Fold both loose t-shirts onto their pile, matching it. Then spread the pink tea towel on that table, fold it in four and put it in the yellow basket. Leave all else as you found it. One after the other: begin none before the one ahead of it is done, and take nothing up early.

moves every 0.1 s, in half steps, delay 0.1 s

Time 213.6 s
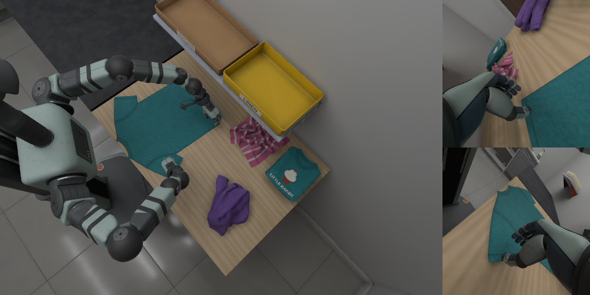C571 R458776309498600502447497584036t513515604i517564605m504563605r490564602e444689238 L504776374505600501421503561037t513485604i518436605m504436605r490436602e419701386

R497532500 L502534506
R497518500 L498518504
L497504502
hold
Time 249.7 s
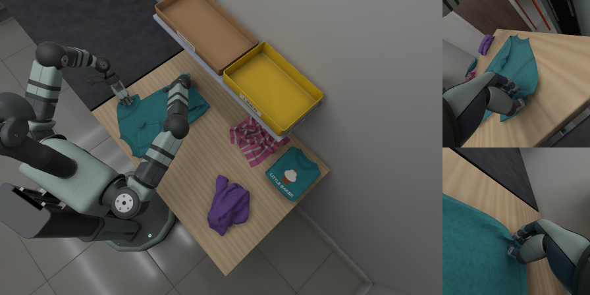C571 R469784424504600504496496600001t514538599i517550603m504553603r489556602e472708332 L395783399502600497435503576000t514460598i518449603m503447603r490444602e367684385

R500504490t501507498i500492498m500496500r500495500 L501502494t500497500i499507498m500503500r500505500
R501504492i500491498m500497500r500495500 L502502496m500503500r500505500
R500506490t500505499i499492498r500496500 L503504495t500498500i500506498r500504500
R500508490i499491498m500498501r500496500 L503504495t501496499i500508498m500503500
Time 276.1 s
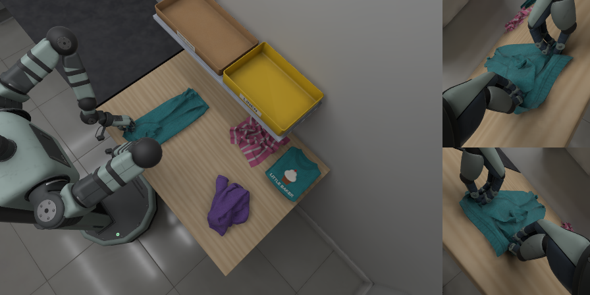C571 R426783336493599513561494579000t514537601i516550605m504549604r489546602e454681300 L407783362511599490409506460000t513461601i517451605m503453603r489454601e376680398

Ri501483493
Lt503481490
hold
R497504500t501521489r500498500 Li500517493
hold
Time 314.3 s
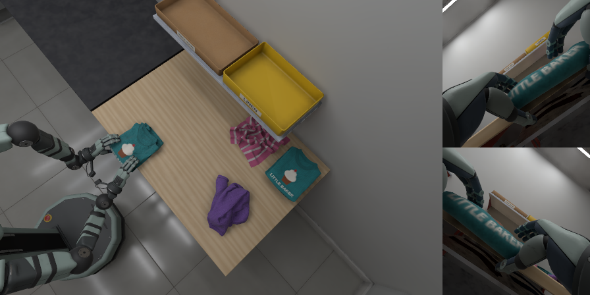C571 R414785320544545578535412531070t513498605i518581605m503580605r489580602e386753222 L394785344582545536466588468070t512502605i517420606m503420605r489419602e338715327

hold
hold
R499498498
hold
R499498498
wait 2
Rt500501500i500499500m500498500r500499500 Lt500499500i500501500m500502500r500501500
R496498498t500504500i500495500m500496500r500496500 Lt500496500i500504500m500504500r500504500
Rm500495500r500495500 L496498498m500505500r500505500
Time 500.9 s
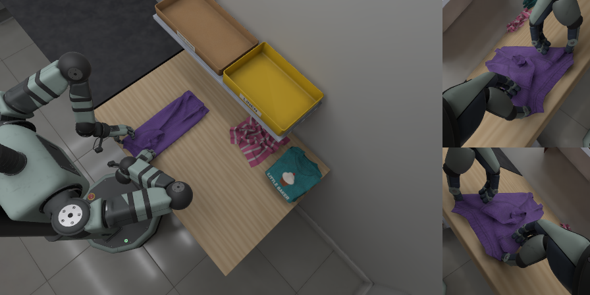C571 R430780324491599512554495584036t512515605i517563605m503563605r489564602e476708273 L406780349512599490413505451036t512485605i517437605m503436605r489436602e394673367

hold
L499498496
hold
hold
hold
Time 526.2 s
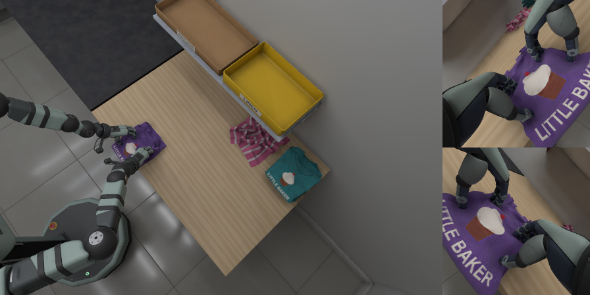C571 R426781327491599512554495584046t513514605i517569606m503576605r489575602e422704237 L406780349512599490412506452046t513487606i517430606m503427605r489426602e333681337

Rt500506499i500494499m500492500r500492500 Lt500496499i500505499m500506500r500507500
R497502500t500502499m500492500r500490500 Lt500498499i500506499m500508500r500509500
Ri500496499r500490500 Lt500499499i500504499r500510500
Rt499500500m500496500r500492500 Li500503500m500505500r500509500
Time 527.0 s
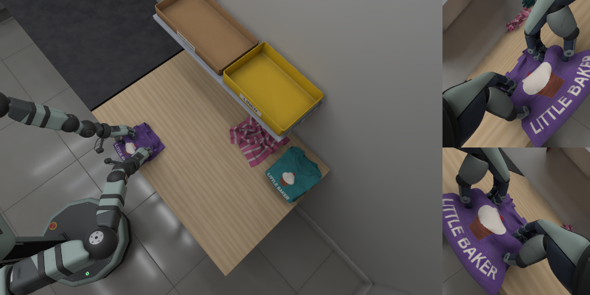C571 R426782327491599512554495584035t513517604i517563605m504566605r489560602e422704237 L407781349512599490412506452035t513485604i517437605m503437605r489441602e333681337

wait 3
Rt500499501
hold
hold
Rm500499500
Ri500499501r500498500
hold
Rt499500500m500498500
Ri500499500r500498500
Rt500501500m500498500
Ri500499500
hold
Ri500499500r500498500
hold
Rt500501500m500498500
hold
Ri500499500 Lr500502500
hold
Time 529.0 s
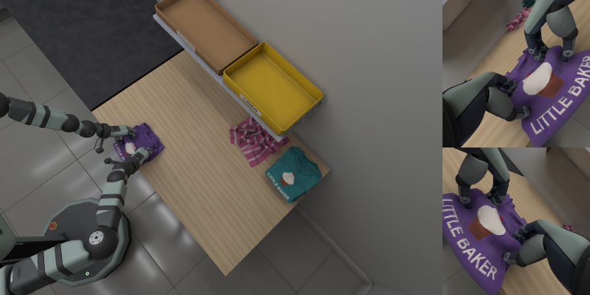C571 R426781327491599512554495584031t513517605i517560606m504562606r489556602e422704237 L407781349512599490412506452035t513485604i517437605m503438605r489442603e333681337

Rt500502500
Ri500499500
Rr500498499
hold
Ri500499500m500498500
hold
Ri500498500
Rt500502500
Rr500498500
Rt500503499
Rm500498499
hold
hold
Rm500499500
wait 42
Rt499501500r500499500 Lt499501500r500500499
R495502497t499498500i500503499m500502500r500505500 L496500498t499503500i500497500m500497500r500495500
R493502495m500501500r500507500 L493500495r500492500
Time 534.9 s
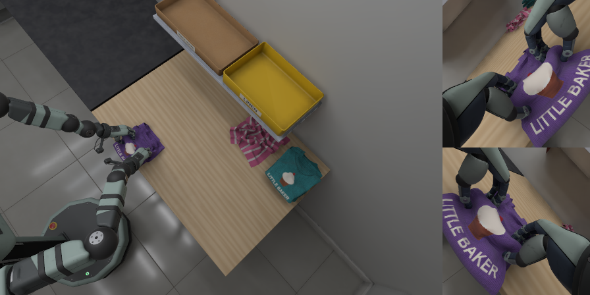C571 R426781327491599512554495584029t513518604i517559606m504561605r489555602e422704237 L406781349512599490412506452036t513486604i517437605m503438605r489442602e333681337

R492502493t500494500i500507500m500505500r500509500 L493500495t500506500i500493500m500493500r500489500
Rt500497500i500503500m500501500 L493500495t500502500i500497500m500497500r500493500
R493502495t500493500i500505500m500504500r500509500 Lt500505501i500496500m500494500r501492499
R493502495t500495500i500503500m500501500r500506500 L496500495t500503501i500499500m500497501
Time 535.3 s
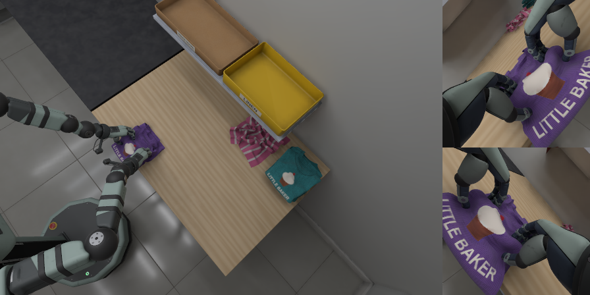C571 R425782326491599512554495584037t513516604i517564605m504565605r489564602e422704236 L405781348512599490413506452045t513489604i517431605m503431605r489432602e333680337

R493502495t500491500i500505500m500505500r500508499 L495502494t500507500i500496500m500494500r501492499
R495500494t500488500i500507500m500508500r500510499 Lt500509500i500494500m500492500r500494500
Rt499485500i500508500m500511500r501512499 L496500498t500509500r499497501
R499502498t499488499m500509499 Lt500507500m500495500
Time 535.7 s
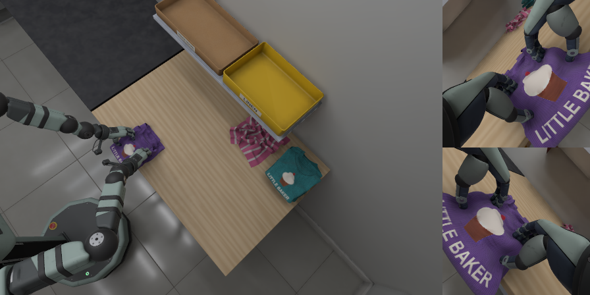C571 R424782325491599512554495584057t513504604i517572605m503574605r490577601e422704236 L405781347512599490412506452061t513498605i517425605m503423605r490423602e333680337

Rt499492499m500506499r500501501
Rr499497501 Lt500498500i500502500m500501500r500503500
Rt500504501i500497500m500499501r499495501 Lt500489500i500506500m500504500r500506500
Rt500511501i500495500m500496501r500493500 Lt500480499i500511500m500507500
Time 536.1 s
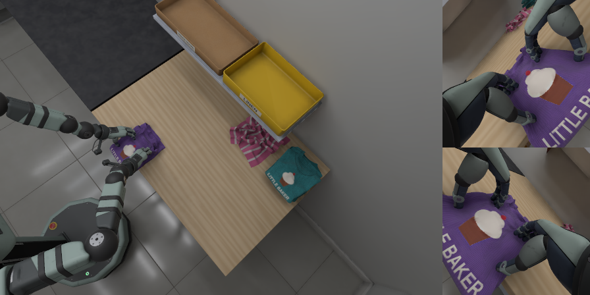C571 R424782325491599512554495584066t513499604i517574605m503579605r489578602e422704236 L405781348511599490412505452060t513497605i517427605m503423605r489426602e333680337

R499494498r500494500 L499496498t500481499r500503500
R499482498t500505500i500501500m500499500r500499500 L500484500t500495500i500500501m500501500r500498500
R499472498504500499500t500497500i500506500m500501500r500504500 L499474498502500496500t500507500i500495500m501500500r500498500
R496468495511502494500t500490500i500511500m500506500r500510500 L495470497504498489500t500515500i500490500m500496500r500495500
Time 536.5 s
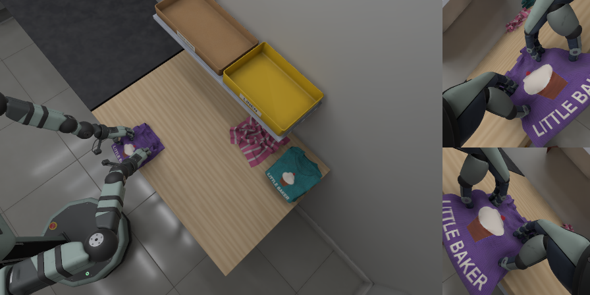C571 R424779325491599513554494584057t513505605i517573605m503577605r489574602e423702235 L405778348512599491413507452044t513486605i517431606m503427605r489427602e332678337

R493470491518506491500t500497500i500503500m500499500r500502500 L488472494508496481500t500506500i500499499m500503500r500503500
R488474484524508489500t500497500i500503500m500501500r500503500 L481474489510496474500t500504500i500498500m500501500r500500499
R482478481527506486500t500497500i500503500m500503500r500503500 L478480485510496471500t500503500i500498500m500499500r500498500
R481486479529506485500t500495500i500505500m500505500r500505500 L476484486510496471500t500507500i500493500m500493500r500493500
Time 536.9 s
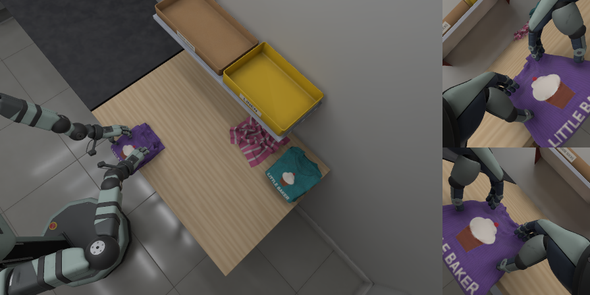C571 R422773323500596529557476579068t513499605i518580605m503580605r489580602e425702227 L402773346530596498417525450055t513494605i517427606m504427605r489426602e329675339

R480492478529508485500t500498500i500502500m500502500r500502500 L475492484512496470500t500503500i500498500m500498500r500498500
R478498479527506486500t500498500i500501500m500502500r500502500e500534477 L475498481513494472500t500504500i500497500m500496500r500497500
R477504480526506484500t500499500m500501500r500501500 L477504480513494472500t500503500i500497500m500497500r500497500
R477506477526506482500 L475506479514494473500t500506500i500494500m500494500r500494500
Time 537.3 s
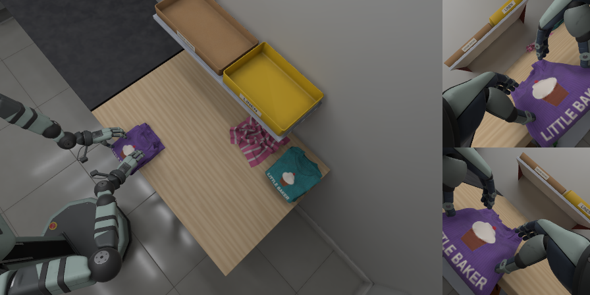C571 R419772320511588546556457570075t512496605i518583605m503583605r489583602e426708222 L398772343547588507425544451064t513499605i518423606m503422605r489422602e329679340

R475506479528506483500e483552524 L473508478516494472500t500503500i500497500m500497500r500497500
R475506479528506483500t500501500e476562531 L471510480516494472500t500503500i500498500m500497500r500497500
R477508477526506482500t501500500r500499500e471568534 L474510480514494473500t500501500m500499500r500499500
R481506482525504483500t500504501i500497501m500499500e468570521 L481508482511496476500
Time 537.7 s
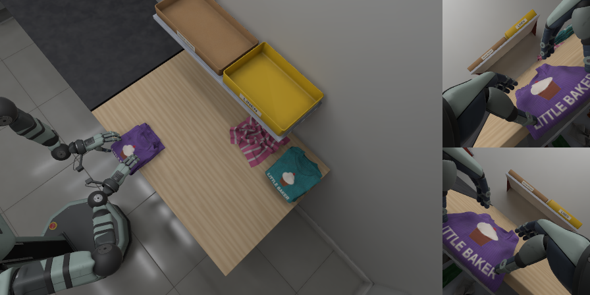C571 R414774315526574562551435556075t513496605i518583605m503583605r489584602e421720228 L393773339564574520439565455074t513504605i518418606m503418605r489417602e345690324

R482506487522504485500t500499500i500499500m500500499e466574499 L484506482510496477500t500501500i500499500e538544429
R478508489523504484500t500504501i500498501m500499500e458592472 L482510484514496476500t500499500i500499500m500501500e517536461
R480516488525504480500t500499500i500501500r500499500e443606451 L480516485519496475500t500494501i500503500m500502500r500501500e505548483
R484526487523506477500t500504500i500498500m500498500e430602451 L482524484519496475500t499500500i500499500m500501500e498566494
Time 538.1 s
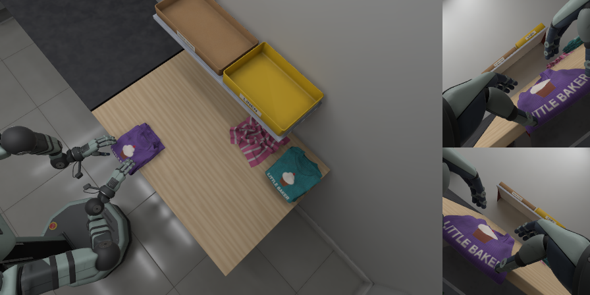C571 R410776312535559573544421543072t513498606i518582606m503582605r489583602e412739223 L390775336575559529453579461072t513503605i518418606m503418605r489417602e351700312

R486534486523506477500t500498499i500501499m500499500e422592463 L483534485520494474500t500495501i500502500m500502500e488576502
R487528487518504484500t499500500i500501500m500499500e438562480 L487528490515494480500t500502499i500500499m500499500e488560507
R492514493t500509501i500495501m500497500e469528494 L492512496t500498500i500502500m500501500
R497500500503500498500t500501500i500499500m500499500 L497500500502500499500t500493501i500504501m500502500
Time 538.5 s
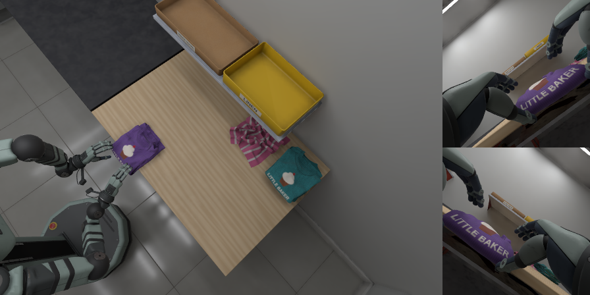C571 R409781310544546577535412532071t512498605i518582606m503581605r489582602e400752217 L388780333581545537465588469069t513501605i518419605m503419605r489418602e349711312

Rt500505500i500496500m500498500 Lt500502500i500499500m500499500
R497500500t500493498i500504499m500503500r500501500 Lt500504499
R500510503i500504499m500504500r500502500 L501510502t500507499i500496499m500497500r500498500
R503526508t500495499i500503499m500502500r500499500e478518502 L507528505t500503499r500499500
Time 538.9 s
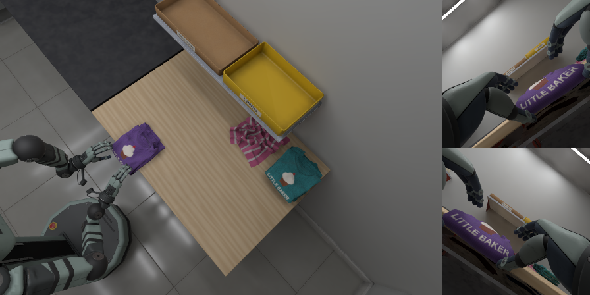C571 R409782310544545578535412531071t513498605i518581606m503582605r489583602e399753217 L389781334582545536465588469072t512503605i518418605m503418605r489418602e349712312

R508530514500502500500t500497500i500502500m500502500r500501500e473522498 L512530511t500502500m500498500r500498500e485526520
R515518516t500498500i500502500e480514501 L517518515i500499500
R523504523e490506503 L523506523t500501500
R530500528e492504506 L530502528
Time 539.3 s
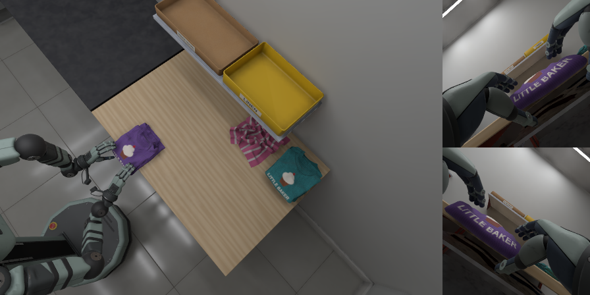C571 R413786314545545577535412531076t512495604i518584605m503584605r489584602e395756217 L393786337581545536465588469076t512505605i518416605m503416605r489416602e346716316

R525500521e495502507 L525500521
L510498510
hold
hold
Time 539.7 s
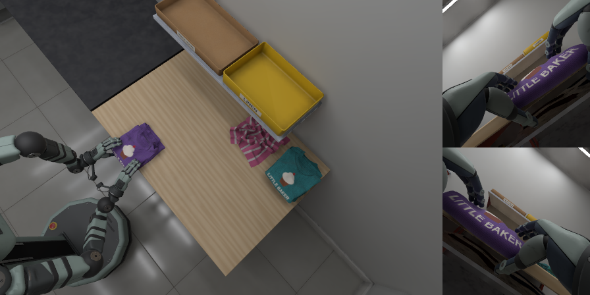C571 R416786317545545577535412531076t512495604i518584605m503584605r489584602e394757218 L396786340581545536465588469076t512505605i518416605m503416605r489416602e345716317

hold
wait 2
Rt500504500i500496500m500496500r500497500 L498498497t500497500i500504500m500503500r500503500
R496498498t500505501i500497501m500498500r500494500 Lt500497501i500503501m500501500r500506500
R496496498t500515501i500492501m500495500r500494500 L495498497t500487502i500508501m500504500r500506500
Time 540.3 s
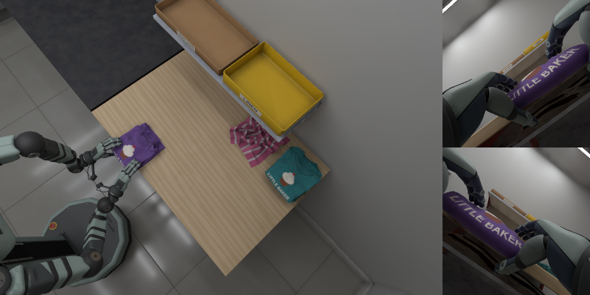C571 R416786317545545577535412531072t513497605i518581605m503582605r489582602e394757218 L396786340581545536465588469073t512503605i518419605m503418605r489417602e346716317

R495496497t500502500i500498500m500498500r500499500 Lt500499500i500502500m500502500r500501500
Rt500501499i500496499m500495500r500498500 L496496498t500498499i500504499m500505500r500502500
R496498498t500500499m500494500r500496500 L498496497t500498498i500502499m500506500r500505500
R496498498i500495499r500492500 L496498495t500493499i500505500m500509500r500509500
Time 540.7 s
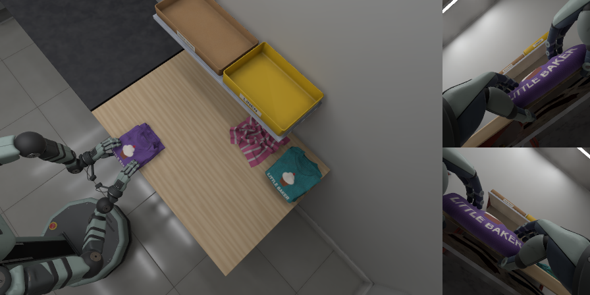C571 R415786317545545577535412531061t513503605i518576606m503577605r489578602e394757218 L395786340581545536465588469063t512498605i518424605m503422605r489422602e346715317

R496498495t500505500i500495500m500494500r500495500 L495498497t500492499i500505500m500505500r500505500
R496496495t500505500i500494500m500495500r500495500 L495498497t500491500i500505500m500505500r500505500
Rt500506500i500493500m500494500r500494500 L496496498499500498500t500496500i500505500m500506500r500506500
R496496498t500508500m500493500r500491500 L496496498t500496500i500507500m500509500r500509500
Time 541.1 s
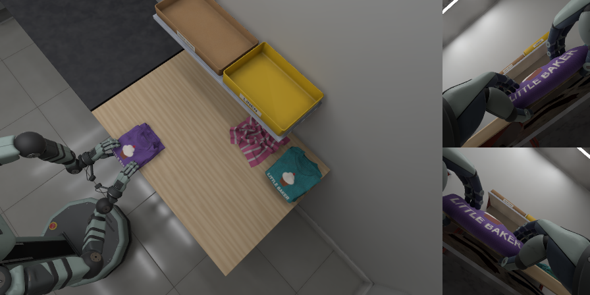C571 R415786316545545577535412531047t513509605i517569605m503569605r489569602e394757217 L395785339582545536465588469045t513488605i517430605m504431605r489431602e346715317

Rt500509500i500494500m500494500r500495500 L496498498t500496500m500506500r500505500
R496498498t500511500i500495500m500493500r500495500 L498498497t500492500i500507500m500505500r500505500
R496498495t500509500i500494500m500494500r500495500 L495498497t500490500i500506500m500506500r500507500
Ri500493500m500495500r500495500 L495496497t500490500i500508500r500506500
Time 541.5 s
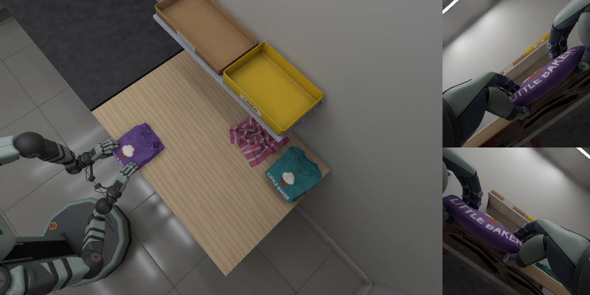C571 R414785316545545577535412531031t513519605i517563605m504562605r489563602e395757217 L394785339582545536465588468033t513483605i517438605m504438605r489437602e346715316

R496496498t500504500i500491500m500494500r500494500 Lt500496500m500506500r500506500
R496496498t500504500i500490500m500492500r500494500 L496498498t500496500i500506500m500506500r500506500
R496496498t500504500i500495500m500495500r500494500 L495498497t500496500i500506500m500506500r500506500
R495498497t500505500i500495500m500494500r500494500 Li500506500m500506500r500506499
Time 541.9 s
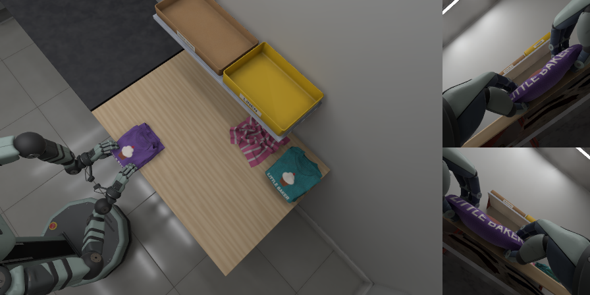C571 R414785315545545577535412531018t513523605i517553605m504555606r489555602e395756217 L394785338582545536465588468019t513477605i517445606m504444606r489444603e346715316

R496498495t500506500i500494500m500494500r500494500 L496498498t500494500i500507500m500507500r500507499
Rt500506500r500494500 Lt500494499i500507499m500507499r500506499
Rt500508499i500493499m500493499r500494499 Lt500492499i500508499m500508499r500506500
Rt500510499i500492499m500492499r500493499 L499500498t500496499i500508499m500508498r501506500
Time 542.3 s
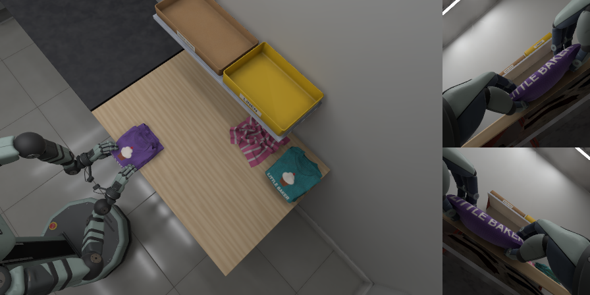C571 R414785315545545577535412531011t513526606i518549606m503550607r489548603e395756216 L393784338582545536466588469011t513474605i518451606m503450607r489451602e346714316

Rt500505499m500492499r500493499 Li500508499m500502498r501506500
Rt501516495i499491497m500494497r500493499 Lt500494498i500507498m500504498r500507499
Rt502530489i498484494m501490495r501493499 Lt501481494i499510496m500507497r500506499
Rt504539481i498478490m501487493 Lt503470488i498515492m500510496r500505499
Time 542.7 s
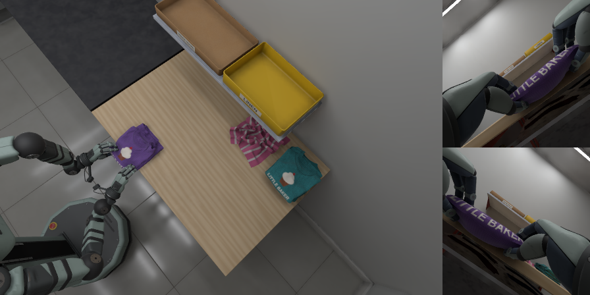C571 R414784315545544577535411531008t513527606i517547607m503548607r488544603e395756216 L393784338582545536466589469008t513474605i518454606m503453605r489457603e346714316

Rr502493497 Lt503466483i498519490m501510495
Rr502492497 Lt503468484r501506497
hold
Rr501493497
